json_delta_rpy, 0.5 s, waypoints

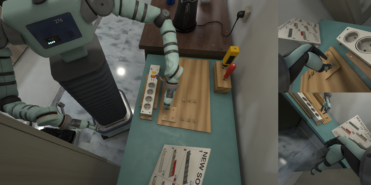R 439 -50 109, 0 0 -100, 47 88 0, 81, tips 13 -10 103, 18 89 104, 3 90 105. L 472 370 59, 4 -2 -100, -83 55 -5, 10, tips 13 -24 105, 13 -55 105, 5 -37 62. Base. Camera 769 163 819, -50 12 -86, 38 92 -9

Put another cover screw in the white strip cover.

{"right": {"position": {"x": -0.4, "y": 0.0, "z": 0.1}, "thumb": {"thumb_x": 0.0, "thumb_y": 0.1, "thumb_z": 0.0}}, "left": {"position": {"x": 0.2, "y": 0.7, "z": -27.0}, "rotation": {"roll": 0.2, "pitch": 0.0, "yaw": -0.1}, "thumb": {"thumb_x": 0.2, "thumb_y": -0.3, "thumb_z": 0.0}, "index": {"index_x": -0.9, "index_y": -0.5, "index_z": 0.0}, "middle": {"middle_x": -0.1, "middle_y": 0.1, "middle_z": -0.6}}}
